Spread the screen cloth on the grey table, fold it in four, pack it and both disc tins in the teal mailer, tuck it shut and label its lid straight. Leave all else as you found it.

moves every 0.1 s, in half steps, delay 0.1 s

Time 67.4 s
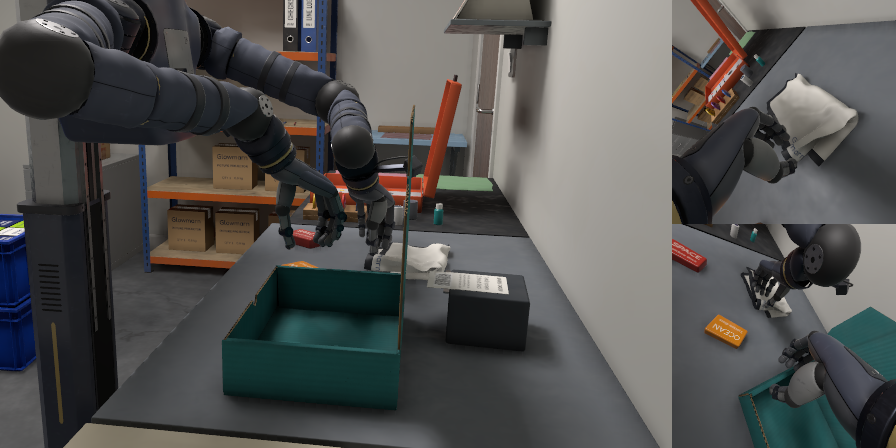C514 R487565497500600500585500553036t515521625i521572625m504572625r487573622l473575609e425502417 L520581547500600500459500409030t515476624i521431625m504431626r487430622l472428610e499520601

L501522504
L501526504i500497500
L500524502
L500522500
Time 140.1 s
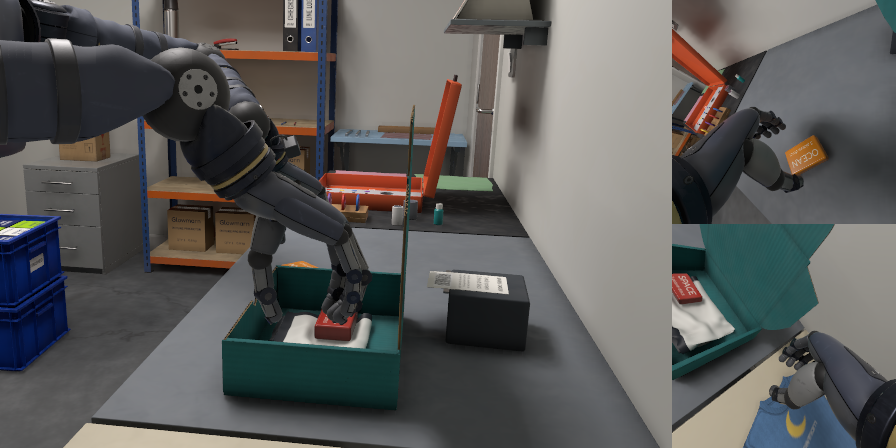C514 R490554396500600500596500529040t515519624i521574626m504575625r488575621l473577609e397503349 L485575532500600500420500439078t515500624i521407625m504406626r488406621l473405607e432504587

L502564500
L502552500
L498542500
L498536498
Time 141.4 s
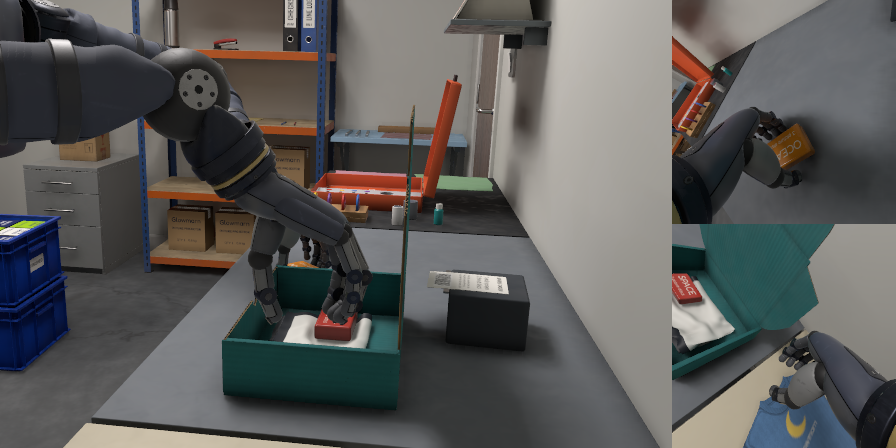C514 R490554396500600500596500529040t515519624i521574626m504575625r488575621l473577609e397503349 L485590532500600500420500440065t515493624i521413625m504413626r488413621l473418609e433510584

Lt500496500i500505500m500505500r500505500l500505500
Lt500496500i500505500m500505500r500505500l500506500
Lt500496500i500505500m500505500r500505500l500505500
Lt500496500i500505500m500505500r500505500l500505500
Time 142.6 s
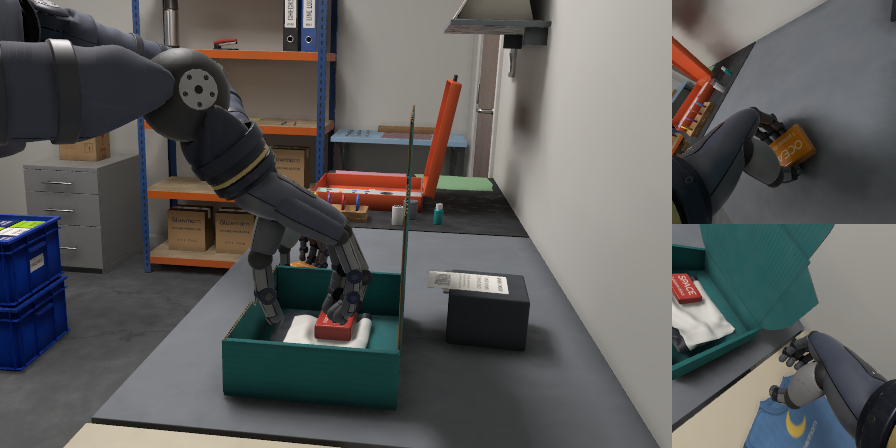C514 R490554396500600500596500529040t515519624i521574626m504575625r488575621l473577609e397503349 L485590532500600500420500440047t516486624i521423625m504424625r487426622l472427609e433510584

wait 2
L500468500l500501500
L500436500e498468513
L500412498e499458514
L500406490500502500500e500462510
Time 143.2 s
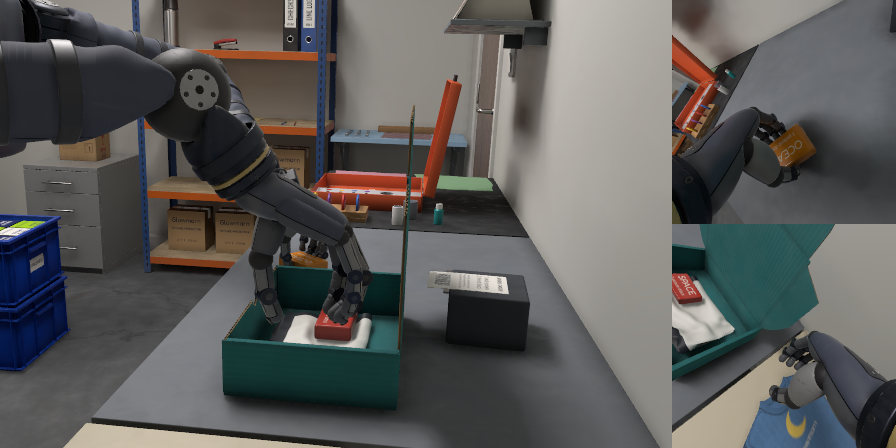C514 R491554396500600500596500529040t515519624i521574626m504575625r488575621l473577609e397503349 L486583532500600500420500440047t516486624i521424625m504424625r487426621l472428609e432507586

L505418462500510500500e513470493
L510440435500518500500e529478472
L512468412500524502500e540492454
L514488400500528502500t499481497e544502441
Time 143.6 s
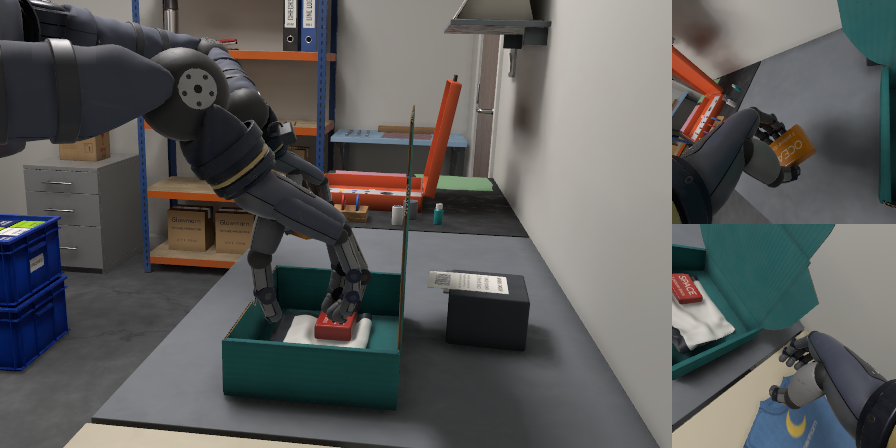C514 R490554396500600500596500529040t515519624i521574626m504575625r488575621l473577609e397503349 L486566524501600500416500446047t516486624i521424625m504424625r487426621l472428609e435500584

L515496397500528500500e543506435
L513496398500528498500e540500433
L511496398500528498500
L514496400500528500500
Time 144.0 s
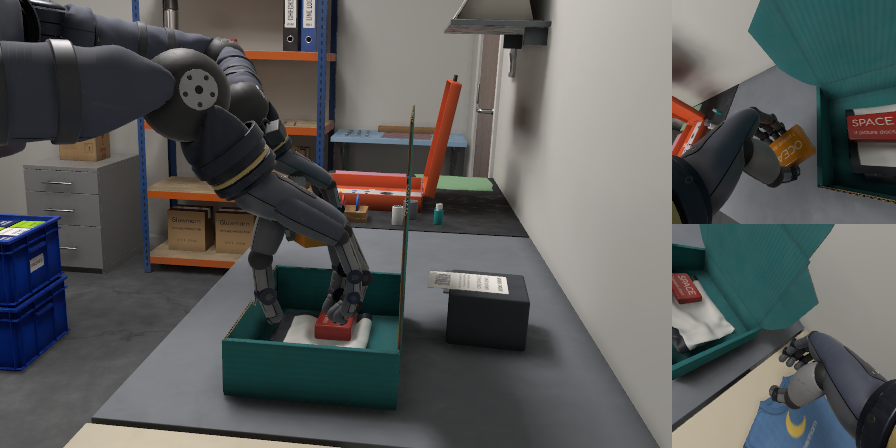C514 R490554396500600500596500529040t515519624i521574626m504575625r488575621l473577609e397503349 L490564499500600500405500468047t515486624i521424625m504424625r487426621l472428609e447501566

L513496398498528500500
L513496398498528500500e524498432
L511498398500530500500e521496429
L511498398500528498500e517498428
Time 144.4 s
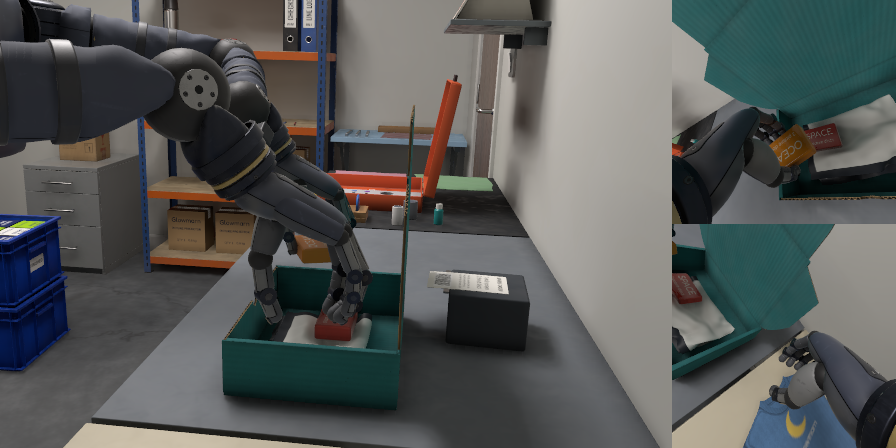C514 R490554396500600500596500529040t515519624i521574626m504575625r488575621l473577609e397503349 L493563476499600500401499490047t515486624i521424625m504424625r487426621l472428609e452501550

L509500399498526498500
L508508401500522500500
L505528407500518500500
L504548422498516498500
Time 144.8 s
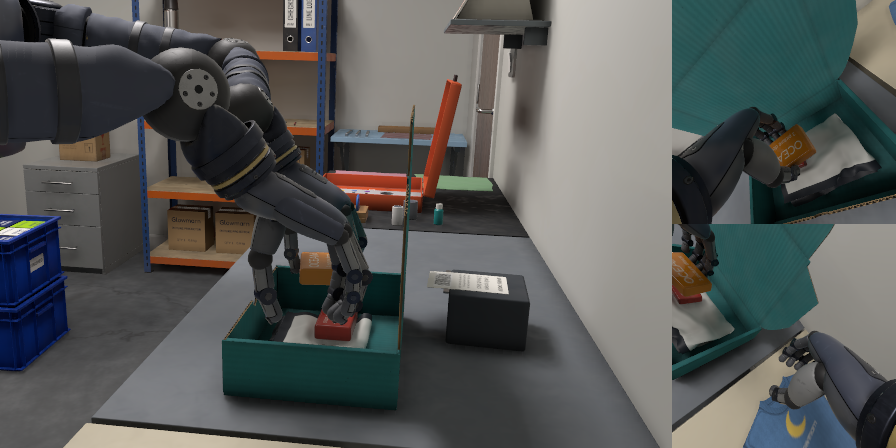C514 R490554396500600500596500529040t515519624i521574626m504575625r488575621l473577609e397503349 L494565453499600501400499509047t515486624i521424625m504424625r487426621l472428609e454504532

L504570455498510498500t498481497i500510499e492538455
L505584485e489542474
L504570499e491534485
L501548504
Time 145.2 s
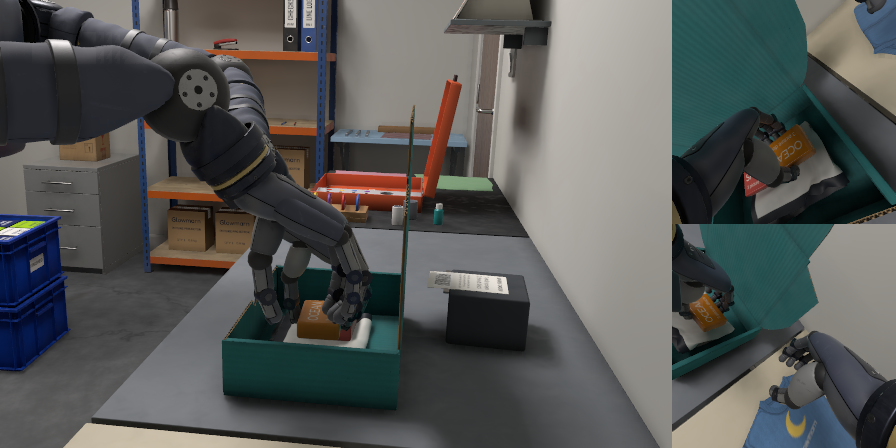C514 R490554396500600500596500529040t515519624i521574626m504575625r488575621l473577609e397503349 L495578444499600500401499515047t515486624i521424625m504424625r487425621l472428609e452510525

L500534502
L500528500
L500516500t502480497i500511498m500507498r500502500l500501500
hold
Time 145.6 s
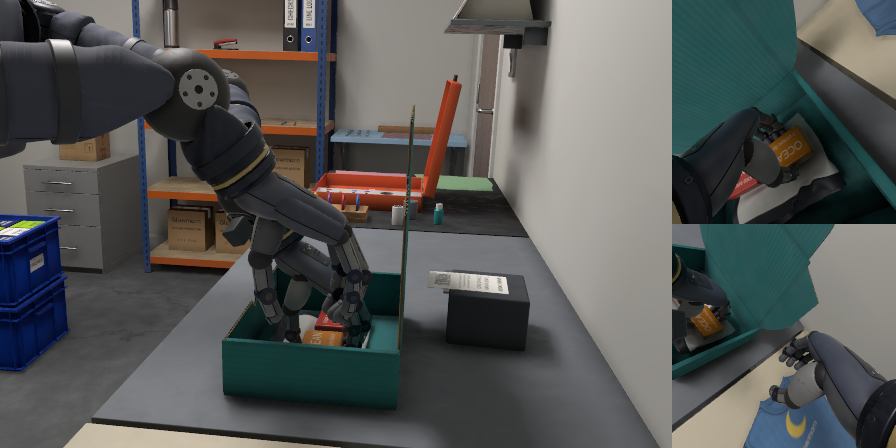C514 R490554396500600500596500529040t515519624i521574626m504575625r488575621l473577609e397503349 L495588444500600500401500515047t514486624i521424626m504424625r487425621l472428609e450515523

hold
L498500502
R498496502t500502500i500497500m500497500r500497500l500498500 Lm500506499
R502478520500502500500t500507499i500495499m500498500 Lt500486498i500506499m500503499r500499500l500497501
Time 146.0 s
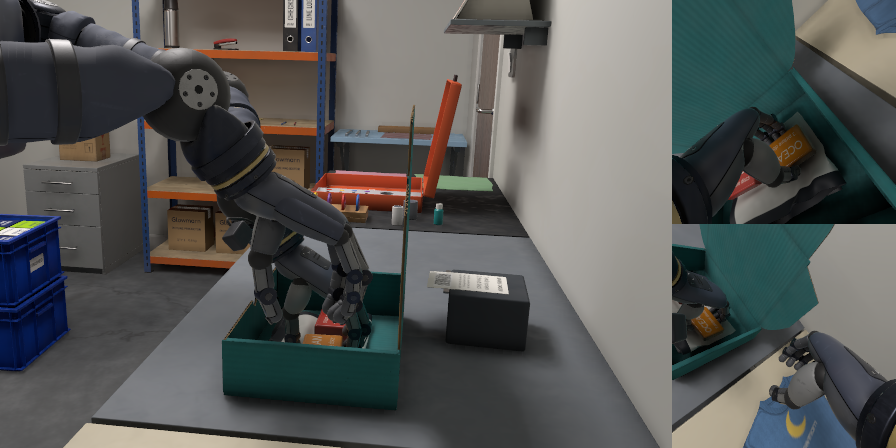C514 R490554396500600500596500529040t515519624i521574626m504574625r488575621l473577609e397503349 L495588444500600500401500515047t516486624i521424625m504425625r487425622l472429609e450515523

R505456540500504500500t500502500i500498500m500498500 L500498500t500496500i500498500m500496500r500494500l500490501
R508438555500506500500 L500496502t499504500i500493500m500492500r500492500l501487500
R510428565500508500500 L500494502t499505500i500493500m500492500r500492500l501491499
R509426568500508500500 Lt499506500i500494500l500494499
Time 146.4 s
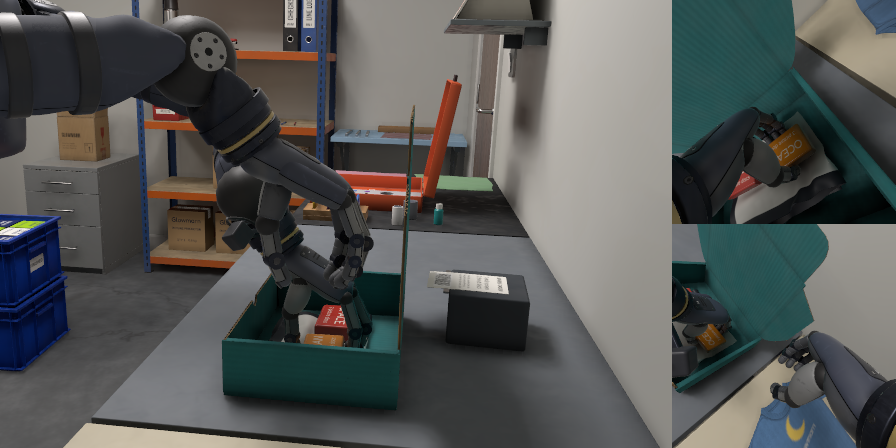C514 R492545403500600500597499526034t515523624i521571625m504572625r488572621l473575609e402501351 L495588444500600500401500515051t515486625i521420626m504420625r487420622l472419610e450515523

R509426568500508500500 L500492500t500503500i500498500m500498500
R508426566500508502500 L500466498t500501500l500498500
R510424565500508502500e549460542 L500436500
R509424568500508500500e547456544 L501414508
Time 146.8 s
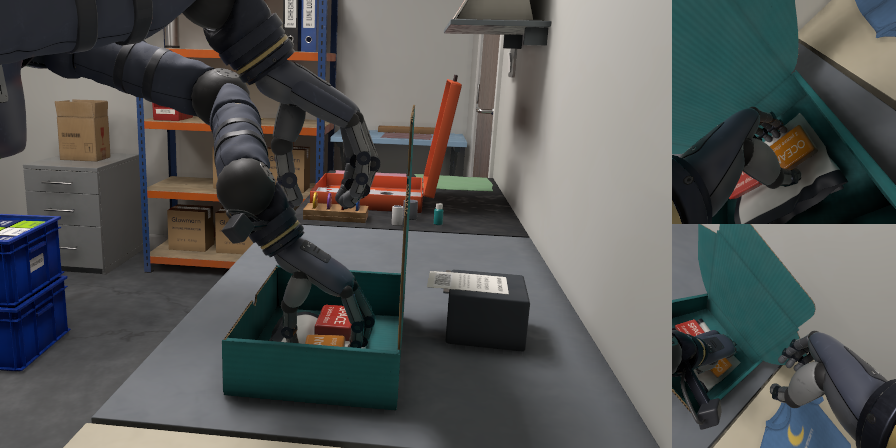C514 R494529418500600500598500520035t515522624i521572626m504572625r488572621l473575609e412495358 L495584444500600500401500515061t515491624i521415626m504415625r487416622l472413609e451513524

R509426568500508500500 L501406516
R514428566498508500500 L504414542492500501500e510458563
R527432566498508500500 L507430570482500503500e502466599
R550446562500508500500 L509450594476500504500e489480624
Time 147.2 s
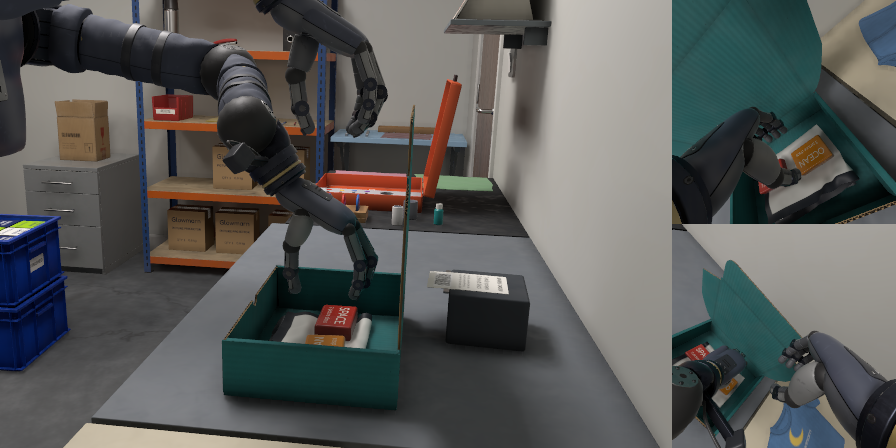C514 R497510434500600500599500513035t515522624i521572626m504572625r488572621l473575609e425483374 L496563451500600495401500515061t515491624i521415626m504415625r487416622l473413609e454502539

R571460552500506498500 L509466604474500505500e474494631
R578478538500506498500 L511472604474500505500e461498629
R578492526 L509474602474500505500e453496619
R564498515500504498500 L509474602474500505500e445496610
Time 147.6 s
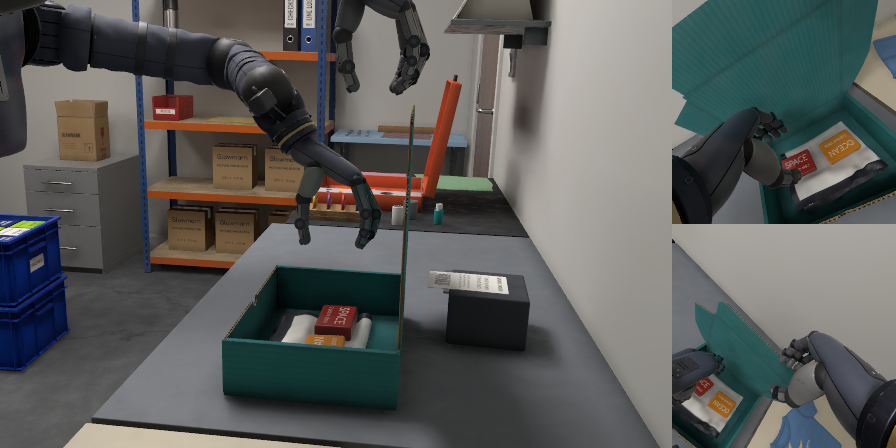C514 R511503444499600500600501508035t515522624i521572626m504572625r488572621l473575609e432479387 L498555470497598479401500514061t515491624i521415626m504415625r487416622l473413609e449501560

R544500508 L509474602476500504500e440494601
R521500504 L509472604476500502500e436490591
R506500501 L513472601474500503500
L524470595471500506500
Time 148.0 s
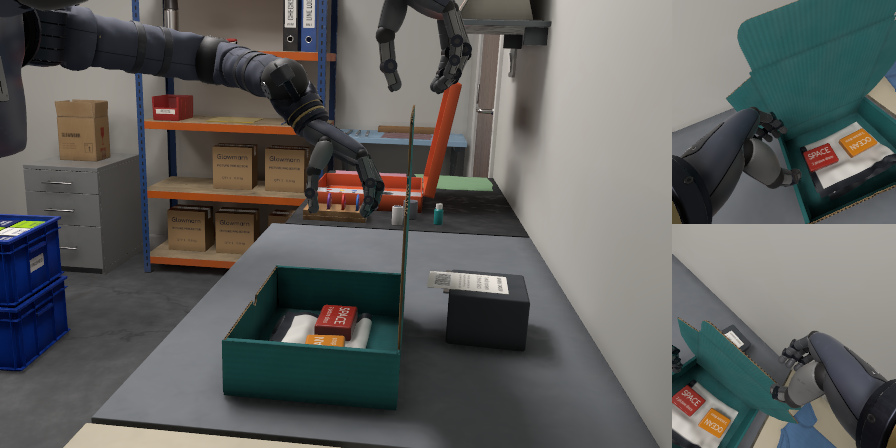C514 R521503447500600500600500506035t515522624i521572626m504572625r488572621l473575609e436478397 L501548495494591458401500514061t515491624i521415626m504415625r487416622l473413609e432499588

L541470586469500506500
L565468563464500505500
L585468539458500506500
L592474515460500505500
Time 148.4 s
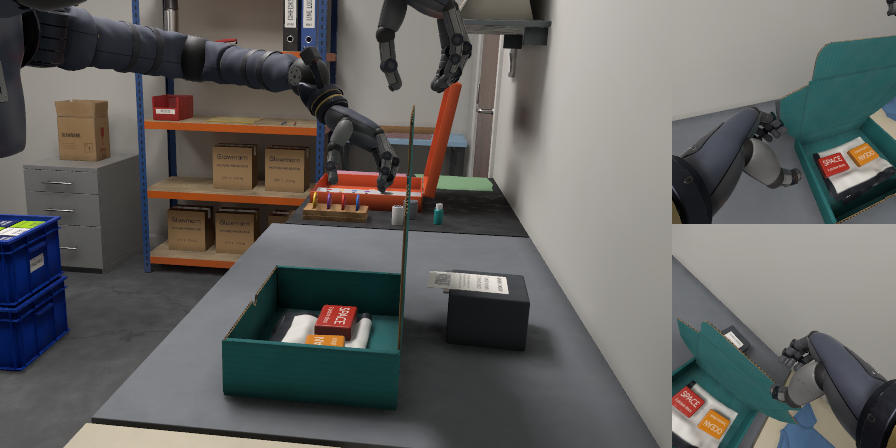C514 R521502447500600500600500506035t515522624i521572626m504572625r488572621l473575609e436478397 L512541511491576436401500514061t515491624i521415626m504415625r487416622l473413609e428502591

L585482496464500505500
L562490482474500503500
L539498479484500501500
L517500485
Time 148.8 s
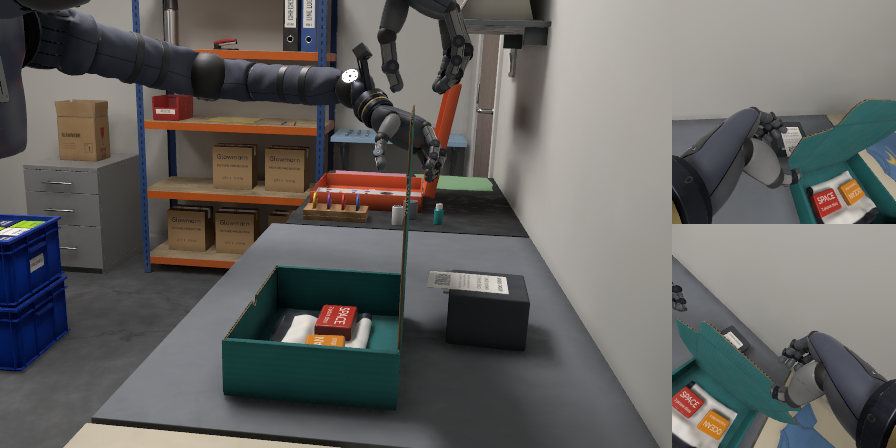C514 R521503447500600500600500506035t515522624i521572626m504572625r488572621l473575609e436478397 L529537509488559420401500515061t515491624i521415626m504415625r487416622l473413609e437509580

hold
hold
hold
R498520502t500503500i500495500m500496500r500497500l500497500
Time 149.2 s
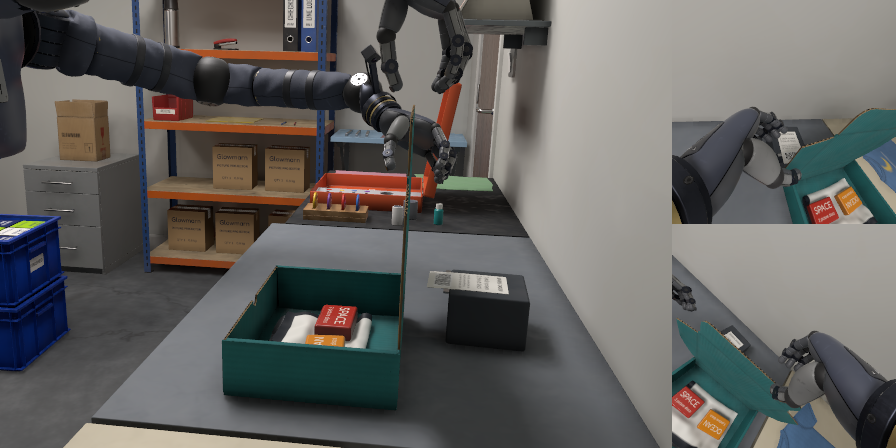C514 R521503447500600500600500506035t515522624i521572626m504572625r488572621l473575609e436478397 L530537508488558419401500515061t515491624i521415626m504415625r487416622l473413609e437510579

R495542505t500504500i500494500m500495500r500496500l500496500
R496548503t500504500m500495500r500496500
R498544500t500504500m500497500r500496500l500496500
R500538500t500509498i500494498m500498499
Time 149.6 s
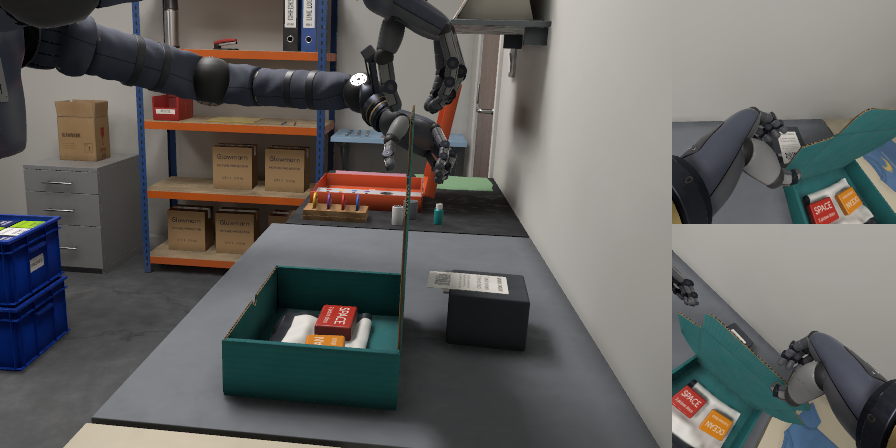C514 R520511448500600500600500506026t515526624i521566626m504567625r488568621l473571609e436483395 L530537508488558419401500515061t515491624i521415626m504415625r487416622l473413609e437510579

R500530500t500502500i500499500m500499500
R500516498t500506498i500496499m500498499
Rt500497501i500502501m500501501
Rm500500501
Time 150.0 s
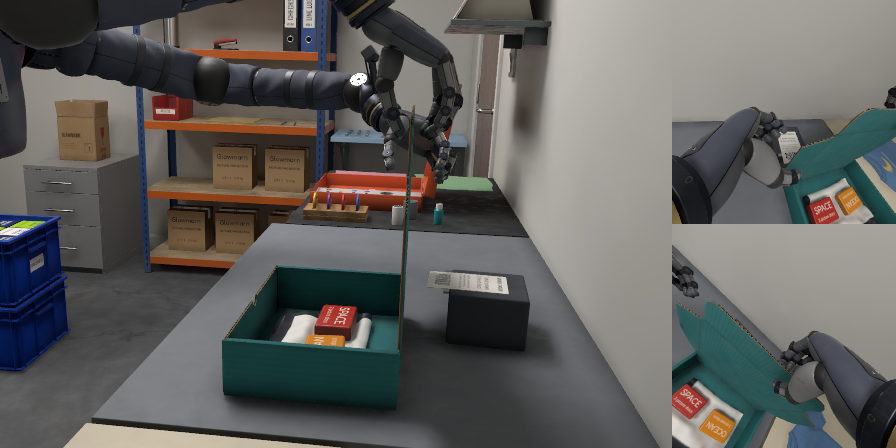C514 R520516448500600500600500506018t515531624i521563625m504565625r488566621l473568610e436485395 L530537508488558419401500515061t515491624i521415626m504415625r487416622l473413609e437510579

hold
Rt500503500i500496500m500496500r500497500l500496500 Lt500496500i500504500m500504500r500504500l500504500
Rt500505500i500494500m500494500r500496500l500495500 Lt500488500i500512500m500512500r500512500l500512500
Ri500494500m500494500l500495500 Li500512500m500512500l500511500
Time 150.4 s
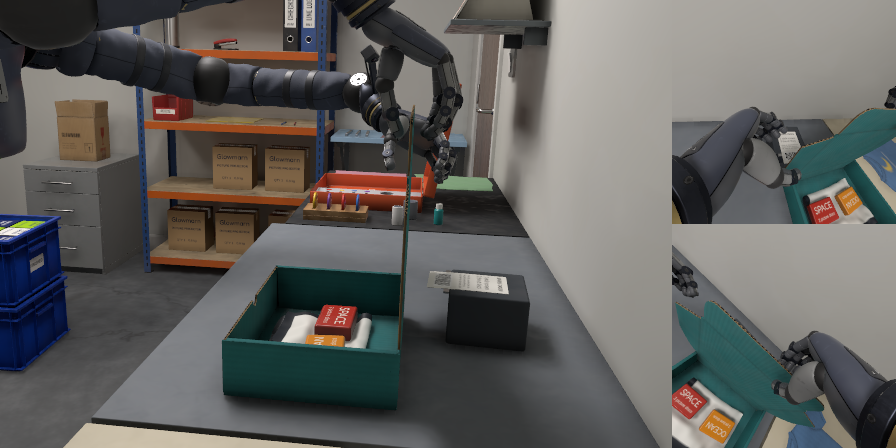C514 R520516447500600500600500506018t515530624i521562626m504563626r488564621l473566610e436485395 L530537508488558419401500515057t515489625i521418626m504418625r487418622l473416609e437510579

Rt500504500i500494500m500494500r500496500l500494500 Lt500495500i500502500m500501500r500505500l500505500
Rt500504500i500494500m500494500r500496500l500494500 Lt501482496i500508498m500504498r500502500l500502500
Rt500504500i500494499m500494499r500496500l500494500 Lt500500499i500502500m500501500
Rt500504500i500495499m500494499r500496500l500494500 Lt501488497i500510498m500507499
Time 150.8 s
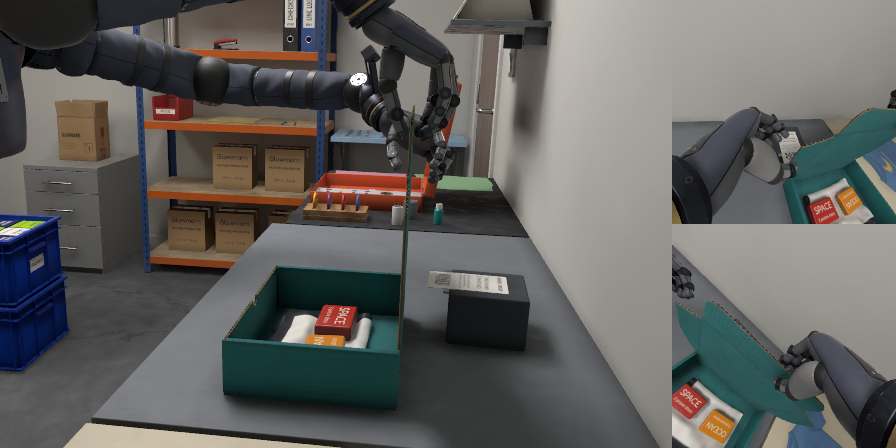C514 R520516447500600500600500506006t515535624i521556626m504557626r488560621l473560610e436485395 L530537508488558419401500515037t515478624i521426625m504425625r487426622l473424609e437510579

Ri500499500r500496500l500495500 Lt500506502i500498501m500501501
R498500500t501514495i499492497m500497498r500490500l500494500
Rt503528486i498484492m501495496 Li500496501
Rt505537478i498477488m501491494
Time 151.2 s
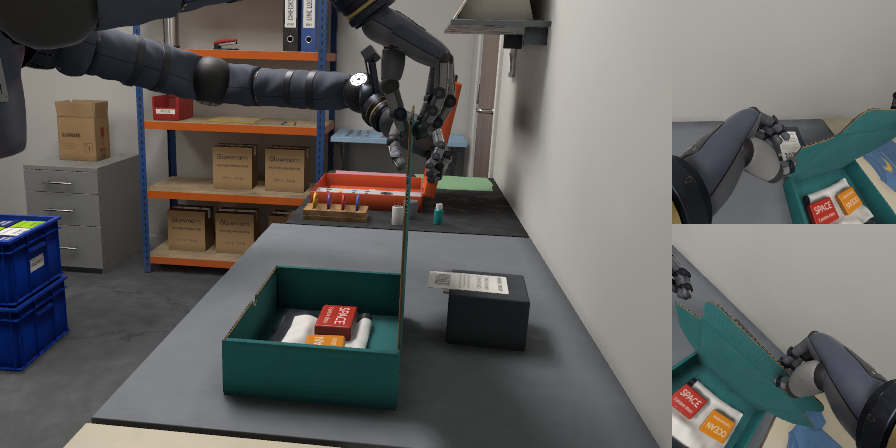C514 R520516448500600500600500506000t516539624i521553626m504551624r488551622l472552610e436485394 L530537508488558419401500515033t515477624i521429626m504429625r487427622l473425609e437510579

Rt505534480
R500498500t505534481i501476488m500490495r501495497l500499499
Rt504533481r501494497e500490500
hold
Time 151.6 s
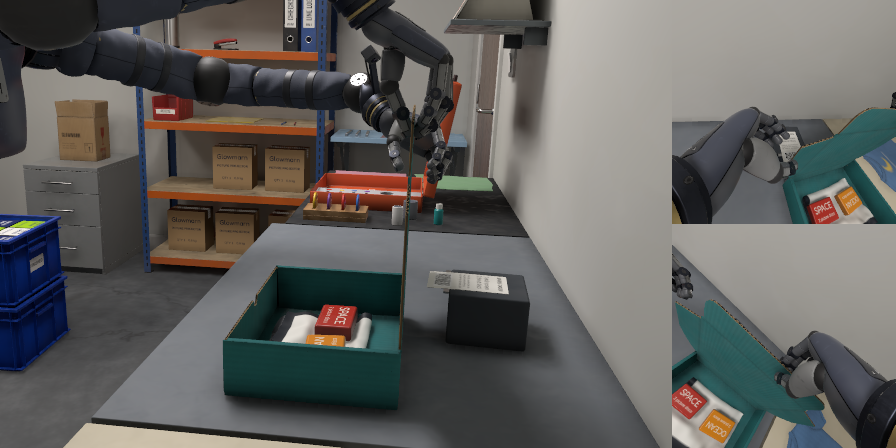C514 R520516447500600500600500506000t516541623i521553625m504551624r488549621l472550609e436485394 L530537508488558419401500515035t515478625i521428625m504428625r487427622l473425609e437510579

Rr501496498
L500500500
hold
hold
R498498500
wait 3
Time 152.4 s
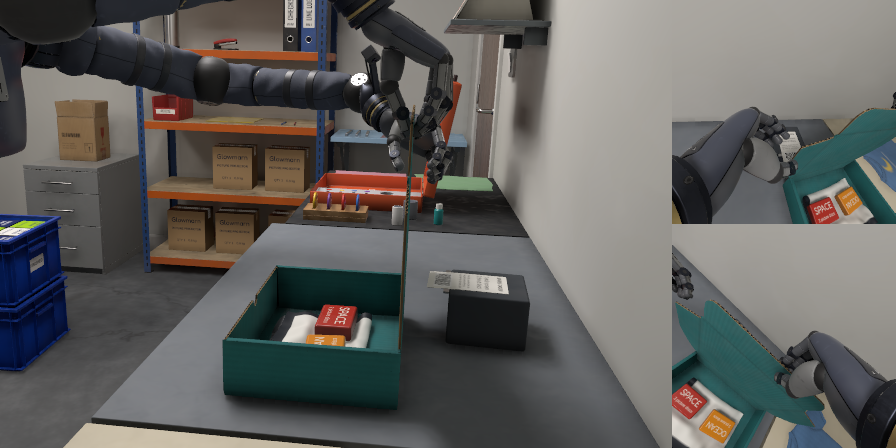C514 R520516448500600500600500506000t517541623i521553625m503550624r488548621l472549609e436484394 L530537508488558419401500515035t515478625i521429625m504428625r487427622l473425609e437509579

R490500502497500486500t502534481
R482502501496500470500
R478504500496500466500
R478504500496500466500
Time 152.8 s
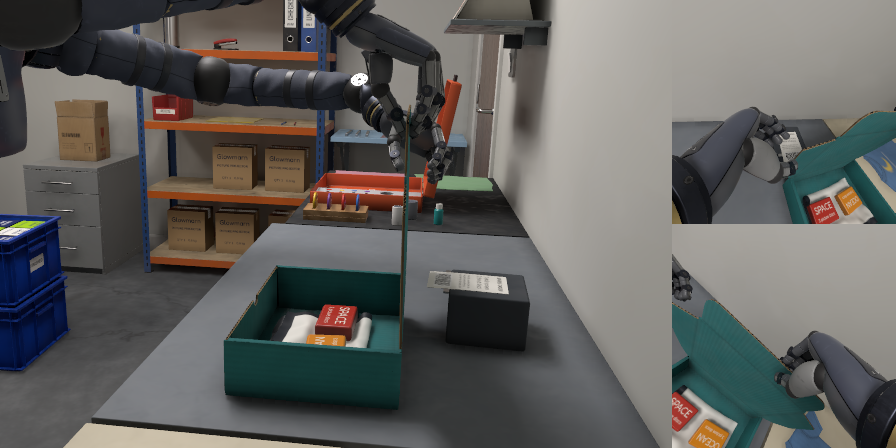C514 R518517448518598497598482507000t516541623i521553625m502551624r488548621l472549609e433487387 L530537508488558419401500515035t515478625i521428625m504428625r487427622l473425609e437509579

R480508502496500466500
R482510503496500466500
R482514503496500466500
R482516503496500466500
